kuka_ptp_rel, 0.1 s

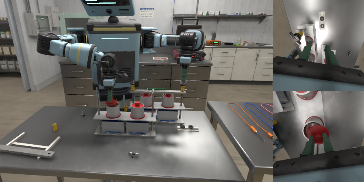R joints 104 22 -106 104 91 -75 3, 407 -64 207, 0 0 -100, 98 -22 0, 24. L joints 97 62 -81 106 91 -98 -78, 431 340 307, 0 0 -100, 84 -54 0, 38. Torso joints 512. Base. Camera 1306 -106 587, -92 19 -35, 20 98 0

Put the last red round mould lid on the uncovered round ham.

R: PTP_REL {A1 -0.14, A2 -0.41, A3 -0.05, A4 0.49, A5 -0.34, A6 0.04, A7 0.72}
R: GRIP(0.0)
